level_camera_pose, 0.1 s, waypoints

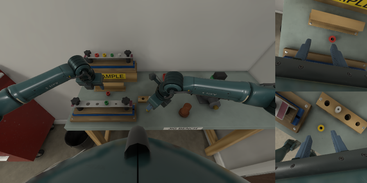R 74 470 325, -22 95 23, 70 0 71, 50. L -222 456 429, -2 94 35, 100 2 0, 51. Base. Head 0 49. Camera 555, 0 75 66, 100 0 0
R518617331478595523570500571050 L445614357498594535600502500051 B500500500 E500500

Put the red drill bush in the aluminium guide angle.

R518617331478595522570500571051 L455618357499594535600501499051 B500500499 E501500
